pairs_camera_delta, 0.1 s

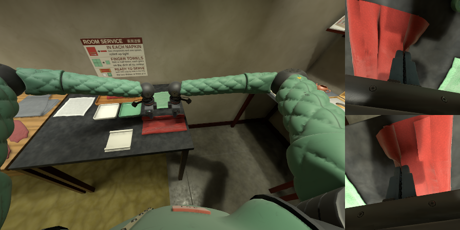R 15 1 794, -1 69 72, 12 72 -69, 2. L -144 10 781, -1 69 72, -11 -72 68, 2. Base. Head -7 46. Camera 1433, 1 -69 -72

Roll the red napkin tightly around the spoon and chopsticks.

R: position x=+2 y=+11 z=-16 rotation rx=-0.1 ry=+0.0 rz=+0.0 grip=+3 | L: position x=+2 y=+12 z=-15 rotation rx=-0.2 ry=+0.0 rz=+0.0 grip=+3 | base forward=+0 left=+0 turn_left=+0.0 | head pan=-0.1 tilt=+0.0
